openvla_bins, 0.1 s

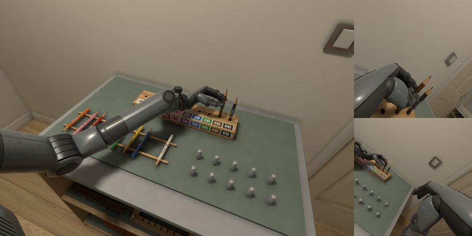R 336 62 291, -5 72 69, 33 -64 69, 96, tips 17 -13 122, 29 106 123, 6 107 125, -18 107 121. L 169 -60 702, 92 38 -13, -37 68 -63, 6, tips 17 -36 123, 25 -59 125, 6 -58 125, -14 -43 56. Base. Camera 562, 4 -73 -69

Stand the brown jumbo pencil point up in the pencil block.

128 128 128 128 128 128 255 128 128 128 128 128 128 128 128 128 128 128 128 128 129 129 128 128 128 0 128 128 128 128 128 128 128 128 128 128 128 128 128 128 128
